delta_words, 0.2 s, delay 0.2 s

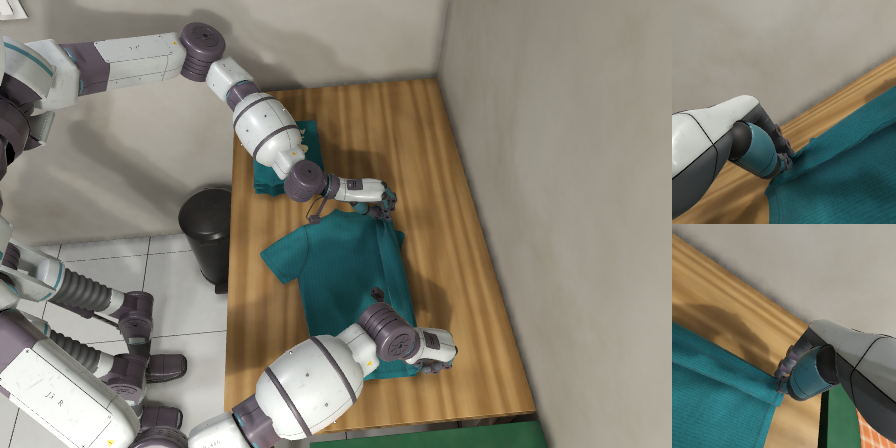R 159 1136 433, -8 100 0, 99 8 8, 0, tips 22 49 154, 31 66 155, 6 62 153. L 98 1144 847, 48 87 4, -87 49 -8, 0, tips 20 -47 154, 30 -60 154, 6 -62 155. Base. Camera 1181, -2 81 58, 100 3 0

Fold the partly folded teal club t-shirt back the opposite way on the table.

R right 25 down 7 away 1 tipleft 2t505541480i498472487m501490495 L right 29 down 3 away 3 tipleft 2t507460481i497525487m501515492 B500500500
